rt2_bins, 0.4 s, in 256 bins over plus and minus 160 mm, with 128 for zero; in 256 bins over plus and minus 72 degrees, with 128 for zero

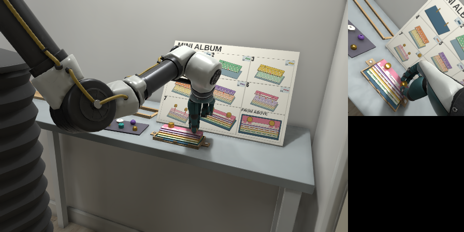R 514 -312 44, 0 0 -100, 84 54 0, 12, tips 14 31 124, 24 57 126, 6 59 125, -10 40 60, -21 40 54. Base. Camera -176 -749 390, 75 56 -36, 61 -79 4

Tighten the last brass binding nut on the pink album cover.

0 128 128 127 129 128 59 255 128 128 128 128 128 128 128 128 128 128 129 126 127 129 126 128 128 128
